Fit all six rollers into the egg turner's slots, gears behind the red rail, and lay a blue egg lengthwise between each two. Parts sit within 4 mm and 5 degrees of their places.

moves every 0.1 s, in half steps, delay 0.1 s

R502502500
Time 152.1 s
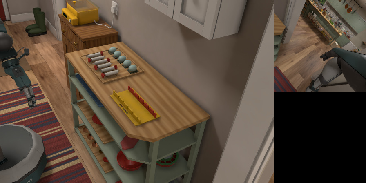C537 R397683473500600500565500424096t515488623i521606624m504606625e325591552

B502500503
B508500512
B517500524
B526501536
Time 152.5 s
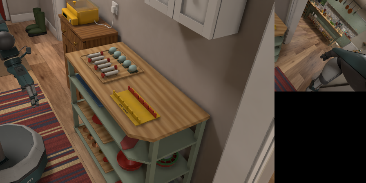C537 R403683482500600500569500427096t515488623i521606624m504606625e328591556

R514508504 B533501546
B540502555
R491494503 B545503563
R497498504 B549503569
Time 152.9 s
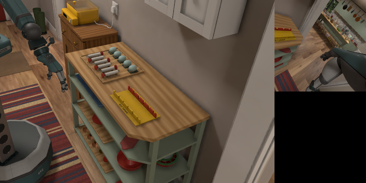C537 R429683521500600500581500441096t515488623i521606624m504606625e340591578

B553503572
B555504576
B556504579
B554504576
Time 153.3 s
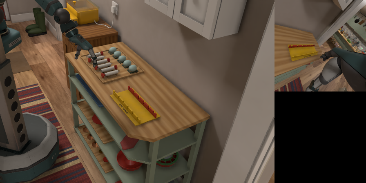C537 R448683570500600500591500459096t515488623i521606624m504606625e350591611

B552504572
B549504568
B545503561
B539502552
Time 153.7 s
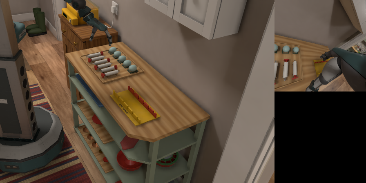C537 R457683628500600500598500480096t515488623i521606624m504606625e352591642

B533502544
R500502498 B525502535
B517501523
R501502496 B509501510
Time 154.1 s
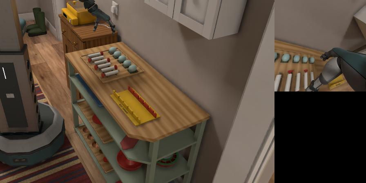C537 R457683652500600499599500490096t515488623i521606624m504606625e351591659

B500501506
B490501511
R500502498 B480500522
R500502498 B471500534
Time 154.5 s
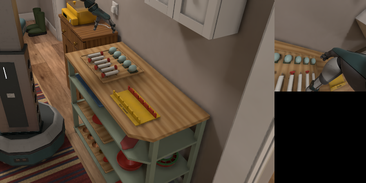C537 R457683652500600500600500492096t515488623i521606624m504606625e351591657

R500502500 B463499543
B455498550
R500504500 B447498557
B442497562
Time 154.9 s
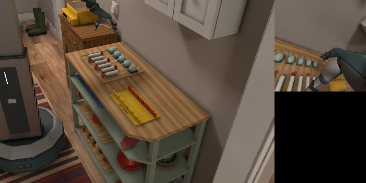C537 R459683654500600500600500505096t515488623i521606624m504606625e353591645

R500502500 B438496567
B434495571
B431495571
B430495571
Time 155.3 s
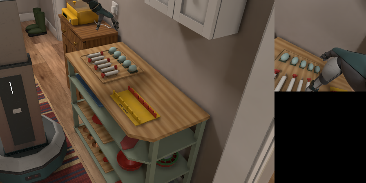C537 R462683658500600500596500528096t515488623i521606624m504606625e359590627

B431495570
B434495568
B438495562
B442496557
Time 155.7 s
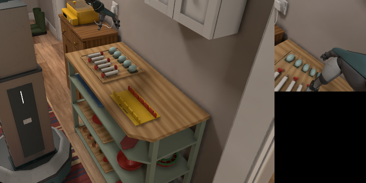C537 R463683662500600500588500547096t515488623i521606624m504606625e369590611

B448496550
B455497543
B463498535
R500502500 B471498526
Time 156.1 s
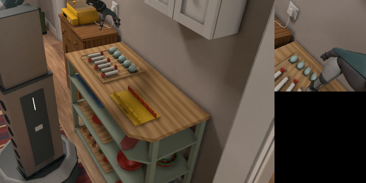C537 R464683664500600500582500558096t515488623i521606624m504606625e378590601

B481498518
R500502500 B490499508
hold
hold
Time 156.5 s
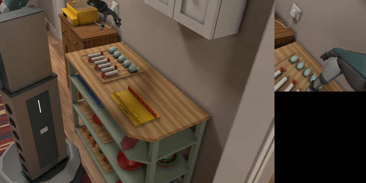C537 R465683664500600500580500559096t515488623i521606624m504606625e381591598

hold
hold
hold
hold
